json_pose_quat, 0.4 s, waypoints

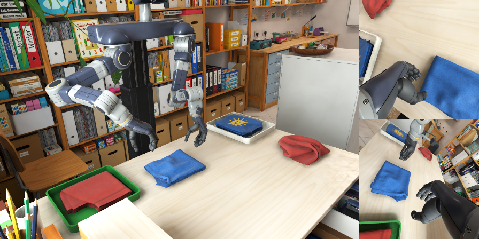R 430 -334 211, 0 0 -100, 41 91 0, 41, tips 15 19 125, 21 75 126, 4 74 125, -13 75 122, -28 77 109. L 391 -35 106, -31 -47 -83, -47 -68 56, 42, tips 15 -18 124, 21 -75 125, 4 -76 126, -12 -76 122, -28 -78 109. Base. Camera 1251 -853 717, -70 61 -38, 67 74 -5
{"right": {"position": [0.430, -0.334, 0.211], "rotation": [0.000, -0.210, -0.978, 0.002], "gripper": 0.041, "thumb": [0.015, 0.019, 0.125], "index": [0.021, 0.075, 0.126], "middle": [0.004, 0.074, 0.125], "ring": [-0.013, 0.075, 0.122], "little": [-0.028, 0.077, 0.109]}, "left": {"position": [0.391, -0.035, 0.106], "rotation": [0.281, 0.914, -0.281, -0.086], "gripper": 0.042, "thumb": [0.015, -0.018, 0.124], "index": [0.021, -0.075, 0.125], "middle": [0.004, -0.076, 0.126], "ring": [-0.012, -0.076, 0.122], "little": [-0.028, -0.078, 0.109]}, "base": [0.000, 0.000, 0.000]}

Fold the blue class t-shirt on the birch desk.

{"right": {"position": [0.430, -0.339, 0.220], "rotation": [0.001, -0.242, -0.970, 0.003], "thumb": [0.015, 0.018, 0.124], "middle": [0.004, 0.075, 0.125], "ring": [-0.012, 0.075, 0.122]}, "left": {"position": [0.395, -0.020, 0.049], "rotation": [0.353, 0.934, -0.057, -0.022], "thumb": [0.015, -0.019, 0.125], "index": [0.021, -0.076, 0.125], "little": [-0.028, -0.077, 0.109]}}
